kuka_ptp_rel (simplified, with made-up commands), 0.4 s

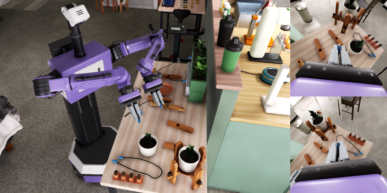R joints 129 19 71 90 53 92 56, 616 -57 267, 71 -16 -68, -22 -98 0, 11. L joints 120 48 76 114 51 73 40, 586 125 217, 72 -16 -68, -22 -97 0, 11. Torso joints 691. Base. Camera 1182 -538 1086, -54 50 -68, 69 72 -1

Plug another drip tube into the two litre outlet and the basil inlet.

R: PTP_REL {A1 0.02, A2 -0.23, A3 0.01, A4 -0.14, A5 0.01, A6 0.08, A7 -0.01}
R: GRIP(0.3)
L: PTP_REL {A1 -0.01, A2 0.24, A3 0.00, A4 0.11, A5 0.03, A6 -0.08, A7 -0.07}
L: GRIP(0.3)
SET_base({forward 0.0, left 0.0, turn_left 1.36})
